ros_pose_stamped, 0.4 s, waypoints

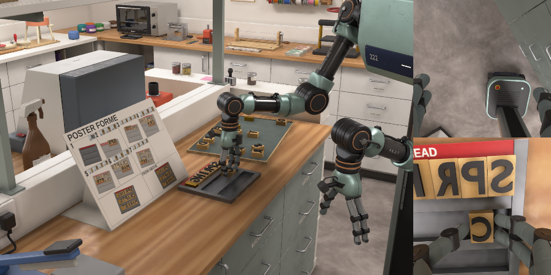R 530 -276 30, 0 1 -100, -80 -60 0, 32, tips 0 -26 145, 12 24 146, -12 23 147. L 497 282 107, 0 0 -100, 0 -100 0, 126, tips 0 75 145, 12 -74 147, -12 -74 147. Base. Camera 1261 1152 760, -38 -85 -36, -91 41 0
right_pose: {position: {x: 0.5303, y: -0.2756, z: 0.0295}, orientation: {x: -0.893, y: 0.450, z: 0.002, w: 0.002}}
right_gripper: {position: 0.0320}
right_thumb: {thumb_x: 0.0000, thumb_y: -0.0257, thumb_z: 0.1455}
right_index: {index_x: 0.0115, index_y: 0.0236, index_z: 0.1465}
right_middle: {middle_x: -0.0115, middle_y: 0.0231, middle_z: 0.1469}
left_pose: {position: {x: 0.4971, y: 0.2818, z: 0.1066}, orientation: {x: 1.000, y: 0.000, z: -0.001, w: 0.000}}
left_gripper: {position: 0.1261}
left_thumb: {thumb_x: 0.0000, thumb_y: 0.0751, thumb_z: 0.1454}
left_index: {index_x: 0.0115, index_y: -0.0741, index_z: 0.1465}
left_middle: {middle_x: -0.0115, middle_y: -0.0741, middle_z: 0.1465}
base: {forward: 0.0000, left: 0.0000, turn_left: 0.000}

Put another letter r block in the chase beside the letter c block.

right_pose: {position: {x: 0.5280, y: -0.2893, z: 0.0627}, orientation: {x: -0.895, y: 0.446, z: 0.002, w: 0.002}}
right_gripper: {position: 0.0337}
right_thumb: {thumb_x: 0.0000, thumb_y: -0.0260, thumb_z: 0.1454}
right_index: {index_x: 0.0115, index_y: 0.0246, index_z: 0.1465}
right_middle: {middle_x: -0.0115, middle_y: 0.0248, middle_z: 0.1469}
left_pose: {position: {x: 0.4971, y: 0.2818, z: 0.1067}, orientation: {x: 1.000, y: 0.000, z: -0.001, w: 0.000}}
base: {forward: 0.0001, left: -0.0001, turn_left: 0.000}
